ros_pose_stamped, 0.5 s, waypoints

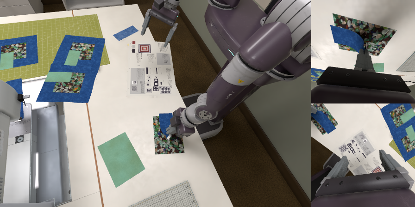R 391 -116 243, 37 17 -91, 74 -65 18, 94. L 422 227 62, 33 -8 -94, 22 98 -1, 2. Camera 602 391 676, -23 -43 -87, -94 32 9
right_pose: {position: {x: 0.3911, y: -0.1163, z: 0.2427}, orientation: {x: 0.883, y: 0.421, z: 0.209, w: 0.003}}
right_gripper: {position: 0.0940}
left_pose: {position: {x: 0.4221, y: 0.2273, z: 0.0621}, orientation: {x: 0.106, y: 0.979, z: -0.021, w: 0.170}}
left_gripper: {position: 0.0019}

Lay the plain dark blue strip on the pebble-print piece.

right_pose: {position: {x: 0.3909, y: -0.1160, z: 0.2427}, orientation: {x: 0.883, y: 0.421, z: 0.208, w: 0.003}}
left_pose: {position: {x: 0.4348, y: 0.2768, z: 0.0301}, orientation: {x: 0.105, y: 0.979, z: -0.016, w: 0.172}}
left_gripper: {position: 0.0047}
